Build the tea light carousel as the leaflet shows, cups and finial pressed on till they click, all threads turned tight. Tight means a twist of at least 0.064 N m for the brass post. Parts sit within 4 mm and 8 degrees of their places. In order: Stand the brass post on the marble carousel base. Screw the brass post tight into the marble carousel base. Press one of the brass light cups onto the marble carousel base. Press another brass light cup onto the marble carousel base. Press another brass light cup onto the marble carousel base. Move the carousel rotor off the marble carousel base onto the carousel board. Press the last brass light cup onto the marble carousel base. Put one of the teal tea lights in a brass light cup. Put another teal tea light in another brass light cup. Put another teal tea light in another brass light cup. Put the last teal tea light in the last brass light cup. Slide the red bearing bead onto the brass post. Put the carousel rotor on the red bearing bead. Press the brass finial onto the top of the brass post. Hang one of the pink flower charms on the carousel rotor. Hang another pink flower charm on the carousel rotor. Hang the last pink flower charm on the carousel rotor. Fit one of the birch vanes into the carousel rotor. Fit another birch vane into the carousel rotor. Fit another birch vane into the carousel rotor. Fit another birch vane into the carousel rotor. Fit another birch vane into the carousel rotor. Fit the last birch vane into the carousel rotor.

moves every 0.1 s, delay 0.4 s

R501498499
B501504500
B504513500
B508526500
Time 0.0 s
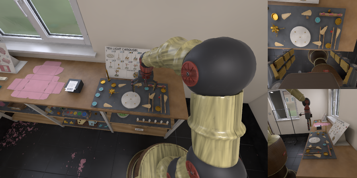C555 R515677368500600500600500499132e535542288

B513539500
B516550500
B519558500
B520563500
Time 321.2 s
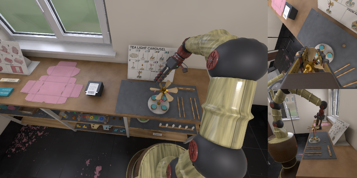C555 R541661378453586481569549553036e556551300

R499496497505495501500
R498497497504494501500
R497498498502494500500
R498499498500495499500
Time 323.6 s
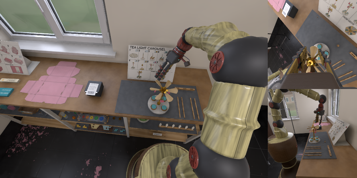C555 R541649378464592485571537560047e552546293

R502487500503501492540
R502493500501501497540
R501497498501501499539
R500498498500500500500
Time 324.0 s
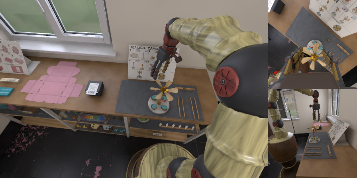C555 R536639375495600498581505559080e545538278

hold
R501498499
hold
hold
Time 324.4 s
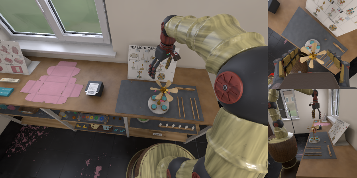C555 R536637375500600500582500558115e543537274

hold
hold
hold
hold
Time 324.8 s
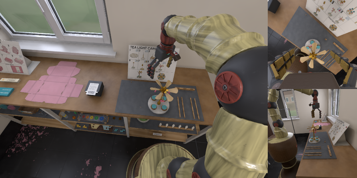C555 R536637375500600500581500558132e543537274

hold
hold
hold
hold
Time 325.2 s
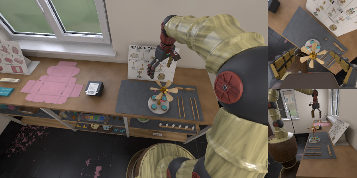C555 R536637375500600500581500558132e543537274

hold
hold
hold
hold
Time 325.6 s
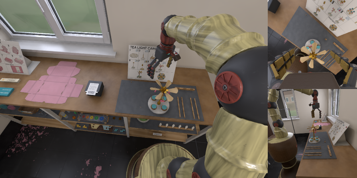C555 R536637375500600500581500558132e543537274

done
